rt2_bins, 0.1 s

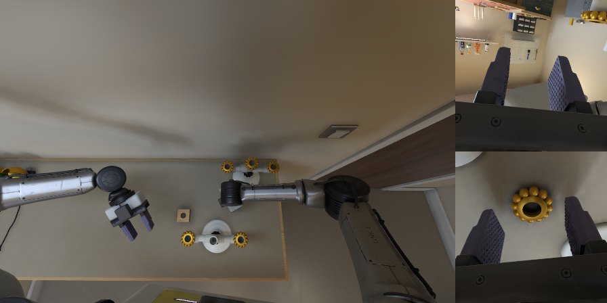R 301 5 42, -1 0 -100, -81 -58 1, 66. L 161 259 235, -73 -54 -43, 60 -80 0, 43. Base. Head 7 69. Camera 215 7 822, 36 5 -93, 13 -99 0

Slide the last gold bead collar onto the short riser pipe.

0 127 128 123 129 128 127 75 128 128 128 128 128 128 139 128 128 128 128 128
